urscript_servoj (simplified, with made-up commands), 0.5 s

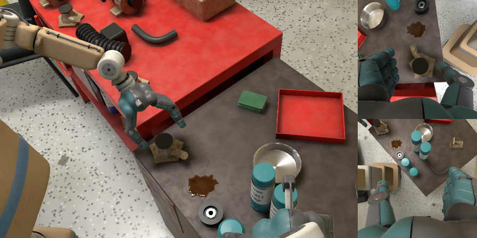R joints 59 1 65 33 -112 29, 626 11 391, -3 39 -92, 100 1 -3, 156, tips 0 -96 181, 43 93 184, 14 93 184, -14 93 184, -43 93 184. L joints -37 57 108 77 -38 22, 281 451 127, 45 -30 -84, -78 -59 -20, 116, tips 0 72 180, 43 -70 184, 14 -70 184, -14 -70 184, -43 -70 184. Torso joints 643. Camera 561 -241 1136, -17 58 -80, 98 11 -13
right: servoj([1.0271, 0.0132, 1.1289, 0.5837, -1.9521, 0.5093])
right: rq_move(0)
right: set_thumb([0.000, -0.096, 0.181])
right: set_index([0.043, 0.093, 0.184])
right: set_middle([0.014, 0.093, 0.184])
right: set_ring([-0.014, 0.093, 0.184])
right: set_little([-0.043, 0.093, 0.184])
left: servoj([-0.6396, 0.9870, 1.8794, 1.3417, -0.6719, 0.3902])
left: rq_move(65)
left: set_thumb([0.000, 0.072, 0.180])
left: set_index([0.043, -0.070, 0.184])
left: set_middle([0.014, -0.070, 0.184])
left: set_ring([-0.014, -0.070, 0.184])
left: set_little([-0.043, -0.070, 0.184])
set_torso([0.643])

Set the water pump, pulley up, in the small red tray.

left: servoj([-0.5464, 0.8059, 1.7126, 1.2896, -0.7386, 0.2399])
left: rq_move(128)
left: set_thumb([0.000, 0.052, 0.180])
left: set_index([0.043, -0.049, 0.184])
left: set_middle([0.014, -0.049, 0.184])
left: set_ring([-0.014, -0.049, 0.184])
left: set_little([-0.043, -0.049, 0.184])
